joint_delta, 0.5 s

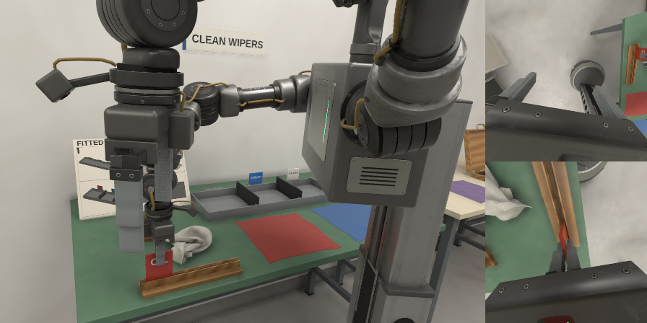R joints 85 -11 -114 70 -67 3 -36, 503 43 88, 0 -1 -100, -47 88 -1, 5. L joints -16 135 16 118 -62 34 139, 408 451 418, 0 0 -100, 0 -100 0, 110. Torso joints 845. Base. Camera 311 787 583, -1 -96 -28, -100 -1 6

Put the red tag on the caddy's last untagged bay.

R587582530658475522562495 L499501502501500500502500 B500500500
